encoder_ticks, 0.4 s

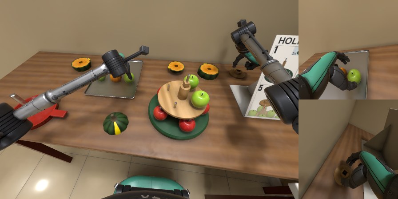R joints 77 22 -42 33 5 -88 105, 690 -445 54, 25 -8 -96, -17 -98 4, 50, tips 15 14 125, 23 79 125, 7 79 125, -10 40 66, -21 39 59. L joints 57 41 -58 113 12 -87 89, 583 146 80, 36 -11 -93, -83 -50 -26, 70, tips 15 -4 124, 24 -89 125, 6 -89 126, -10 -40 66, -21 -39 59. Torso joints 246. Base. Head 4 44. Camera 133 6 432, 62 5 -78, 7 -100 -1
2927,2294,1576,2421,2099,1042,3242,50,15,14,125,23,79,125,7,79,125,-10,40,66,-21,39,59,2695,2511,1394,3331,2181,1060,3066,70,15,-4,124,24,-89,125,6,-89,126,-10,-40,66,-21,-39,59,246,0,0,2048,2093,2553

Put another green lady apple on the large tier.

2927,2294,1576,2422,2099,1042,3242,50,15,14,125,23,80,125,7,79,125,-10,40,65,-21,39,60,2659,2504,1374,3309,2137,1096,3091,63,15,-8,124,24,-85,125,6,-85,126,-10,-40,65,-21,-39,59,246,0,0,2048,2093,2553
